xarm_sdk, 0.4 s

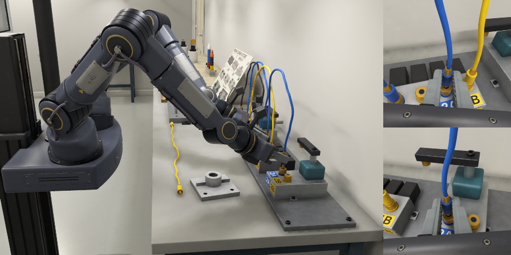R 652 -296 961, 84 27 -48, 31 -95 0, 14. L 650 -135 963, 83 -27 -48, -30 -95 0, 14. Base. Camera 322 -1176 1364, 9 94 -33, 100 -9 0
right.set_servo_cartesian([652.5, -296.3, 961.4, -179.8, -61.5, 17.9])
right.set_gripper_position(107)
left.set_servo_cartesian([649.7, -134.5, 962.9, 179.6, -61.2, -17.4])
left.set_gripper_position(107)
base.move(0.0, 0.0, 0.0)

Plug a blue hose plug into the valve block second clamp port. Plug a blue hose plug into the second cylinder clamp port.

right.set_servo_cartesian([650.8, -295.2, 941.6, -179.1, -60.8, 17.2])
right.set_gripper_position(0)
left.set_servo_cartesian([648.2, -133.9, 941.5, 180.7, -60.3, -18.4])
left.set_gripper_position(0)
base.move(0.0, 0.2, 0.0)
